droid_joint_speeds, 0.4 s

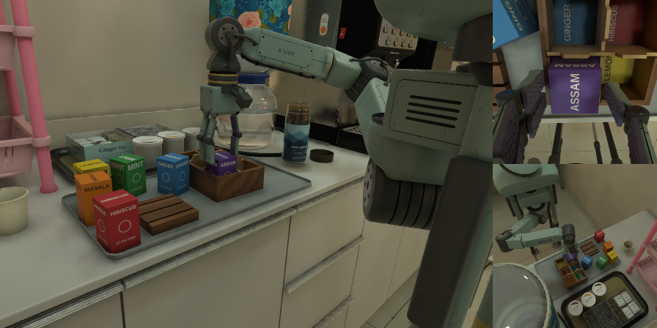R joints 49 109 -67 115 -62 101 -112, 604 95 105, 0 0 -100, 9 -100 0, 63. Torso joints 619. Base. Camera 7 464 320, 76 -56 -33, -58 -81 5

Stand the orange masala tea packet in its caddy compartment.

[-0.15, 0.12, -0.01, -0.13, 0.08, 0.00, 0.05, 0.47, -0.001, 0.000, 0.000, 0.000]
